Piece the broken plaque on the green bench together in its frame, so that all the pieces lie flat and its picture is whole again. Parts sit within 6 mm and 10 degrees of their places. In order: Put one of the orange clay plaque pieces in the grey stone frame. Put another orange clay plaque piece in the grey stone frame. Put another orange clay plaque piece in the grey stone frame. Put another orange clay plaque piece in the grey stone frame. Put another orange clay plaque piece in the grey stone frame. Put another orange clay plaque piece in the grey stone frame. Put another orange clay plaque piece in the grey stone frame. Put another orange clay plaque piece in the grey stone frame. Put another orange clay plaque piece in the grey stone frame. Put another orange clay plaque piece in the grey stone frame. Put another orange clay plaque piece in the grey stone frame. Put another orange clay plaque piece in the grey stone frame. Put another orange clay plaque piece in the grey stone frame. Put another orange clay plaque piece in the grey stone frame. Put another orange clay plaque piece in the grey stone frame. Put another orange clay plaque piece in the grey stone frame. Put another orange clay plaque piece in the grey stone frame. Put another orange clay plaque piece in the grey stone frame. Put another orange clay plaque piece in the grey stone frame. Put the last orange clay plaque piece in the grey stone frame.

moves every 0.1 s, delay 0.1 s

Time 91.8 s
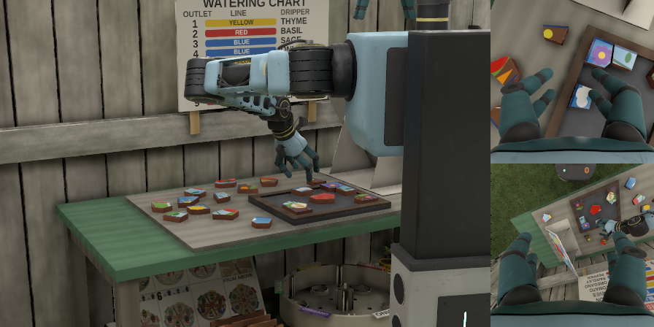C513 R586510692500600500401500486112t519434631i519566631m481566631r481434631e643480647 L535616719534585541578498438054t519535632i519465631m481465631r481535631e478544634

L457503569502459501500
L461507561502463501500
L470510546502472501500
L480510531502480502500
L489508516
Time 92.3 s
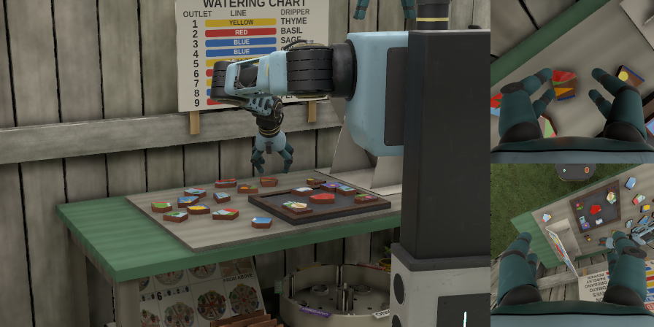C513 R586511693500600500401500486112t519434631i519566631m481566631r481434631e643480647 L518619747507585553599499488054t519535632i519465631m481465631r481535631e494548648

L496507506
hold
L501502499501499500500
hold
hold
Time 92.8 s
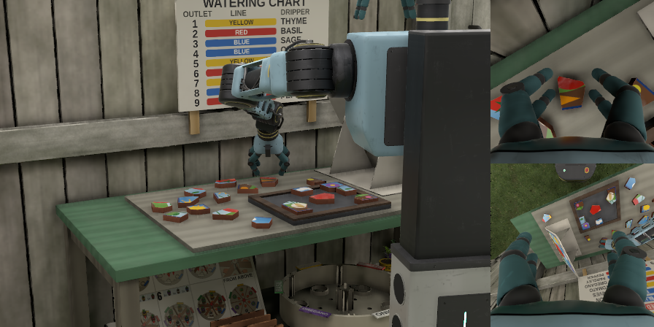C513 R586510692500600500401500486112t519434631i519566631m481566631r481434631e643480647 L516621749504584554600500493054t519535632i519465631m481465631r481535631e496549649

hold
L501504499
L501509499
L501512498
L501512498t500495499i500505500m500505500r500495500
L500508498
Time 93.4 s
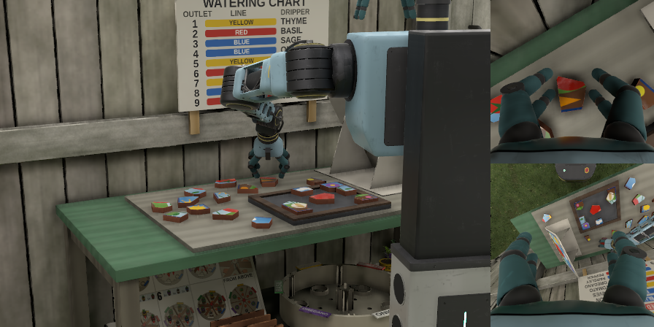C513 R586510692500600500401500486112t519434631i519566631m481566631r481434631e643480647 L516624749504584554600500493054t519535632i519465631m481465631r481535631e497551649

L501505499t500495500i500505500m500505500r500495500
Lt500495500i500505500m500505500r500495500
Lt500498500i500503500
Lt500496499i500508499m500509498r500491498
Lt500493498i500513497m500516496r500485496
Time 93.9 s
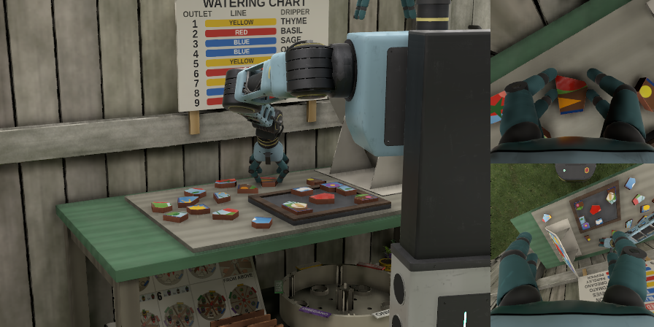C513 R586510692500600500401500486112t519434631i519566631m481566631r481434631e643480647 L516627749504584554600500493040t519528631i519472631m481469631r481530631e499552649

L500497499t500492498i500513497m500517496r500484496
L501494498t500495499
L501489498t500505501i500491502m500503500r500498500
L502485497500499501500t500507502i500489503m500504500r500497501
L506481490500498500500
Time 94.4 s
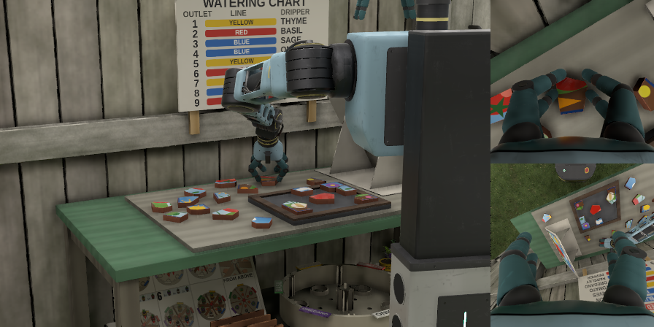C513 R586511693500600500401500486112t519434631i519566631m481566631r481434631e643480647 L516625749504584554600500493023t519522629i519483629m481470631r481530631e498551649

L511479479500496500500t500502501m500506500r500495500
L522479459500494500500r500494499
L531481442500491500500m500507499r500493499
L538487430500489500500
L541493426500488500500m500508499r500492499e482491485
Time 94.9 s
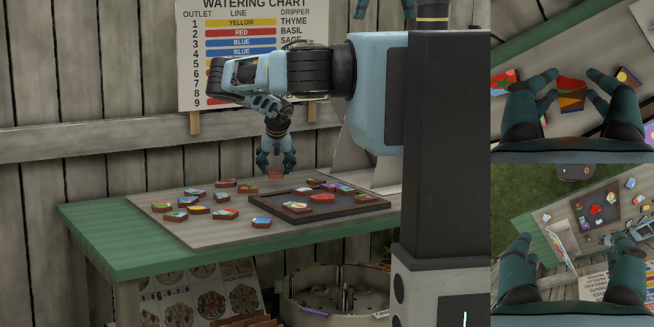C513 R586510692500600500401500486112t519434631i519566631m481566631r481434631e643480647 L524617735499584555600500501038t519527631i519473631m481470632r481530632e486543642

L541498425499488500500e489497490
L541500426499488500500m500509498r500491498
L541501426499487500500
L541500427499488500500r500490498
L539499430499488500500m500510498r500490498
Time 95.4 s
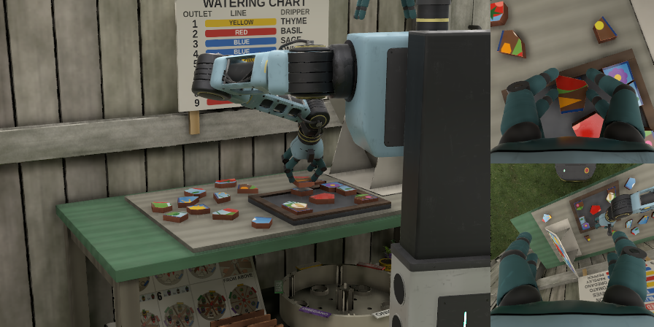C513 R586510692500600500401500486112t519434631i519566631m481566631r481434631e643480647 L540616703489583554598500519038t519527631i519473631m481470632r481530632e483544640

L535500437499490500500r500489498
L527503452499492500500m500511498r500489497
L518506467499495500500r500488497
L510507482m500512497
L505507491r500488497
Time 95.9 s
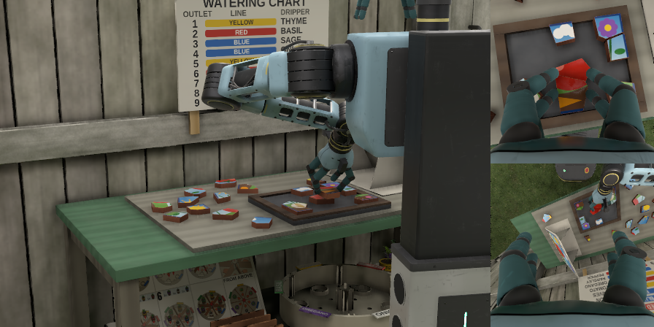C513 R586510692500600500401500486112t519434631i519566631m481566631r481434631e643480647 L552617681483584552595500531038t519527631i519473631m481470632r481530631e489550643

L502504496500499500500m500513497r500487497
hold
Lm500514497r500486497
hold
hold
L500500500499500500500m500515496r500485496
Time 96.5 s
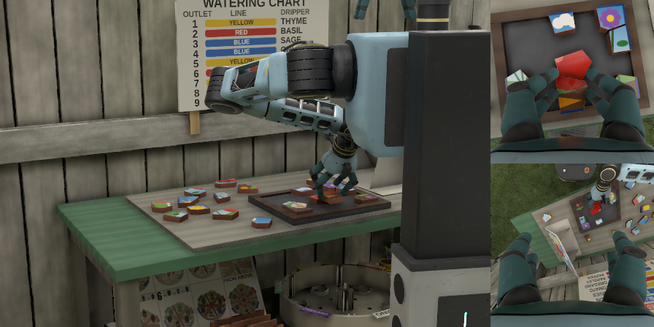C513 R586510692500600500401500486112t519434631i519566631m481566631r481434631e643480647 L552618680483584552595500532038t519527631i519473631m481470631r481530631e489551643

L499501500
L499502500498499499500m500516496r500484496
L500502499
L500503499m500517496r500483496
L501504499500500500500
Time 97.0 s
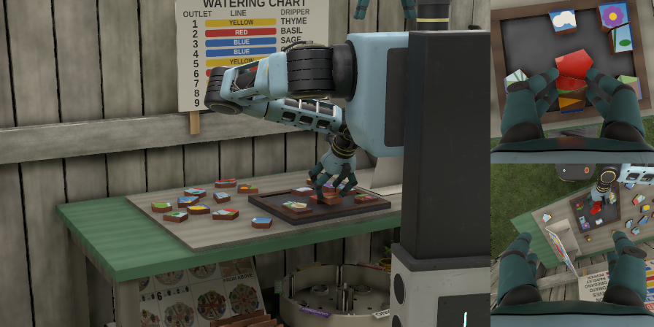C513 R586510692500600500401500486112t519434631i519566631m481566631r481434631e643480647 L552619680483585550594500533038t519527631i519473631m481470631r481529631e489551643

L501506499
L501506499m500518496r500482496e503500502
L501507499m500518495
L501506499m500519495r500481495
L501505499
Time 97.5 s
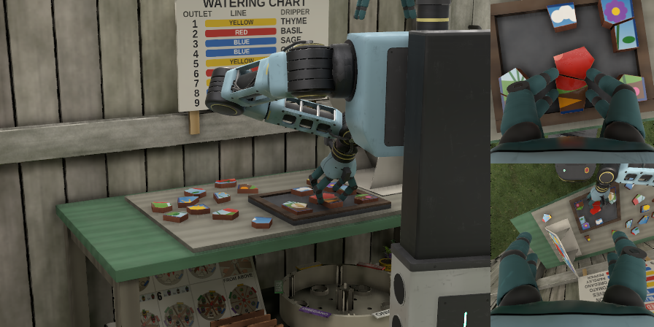C513 R586510692500600500401500486112t519434631i519566631m481566631r481434631e643480647 L552623680483585550594500533038t519527631i519473631m481471631r481529631e490552644

L501504499m500520495
Lr500480495
hold
Lm500521495
Lr500479495
Lm500521494
Lm500522494r500478494
hold
Lt500501500i500498500m500521494r500479494
Lt500510500i500490500m500512496r500488496
Lm500511497r500490497
